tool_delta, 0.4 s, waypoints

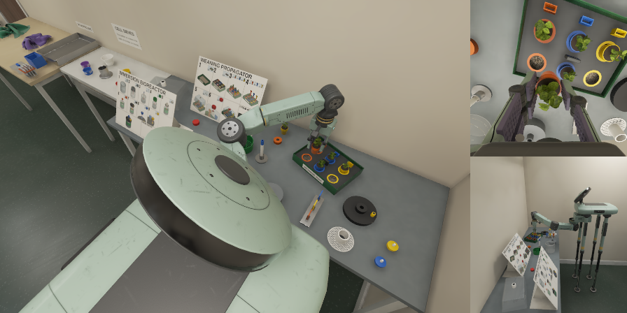R 305 789 685, 1 100 0, 79 -1 -61, 36. Base. Camera 1736, -4 78 63, 100 5 0

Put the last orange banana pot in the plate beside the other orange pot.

R510472545501500503497 B500500500
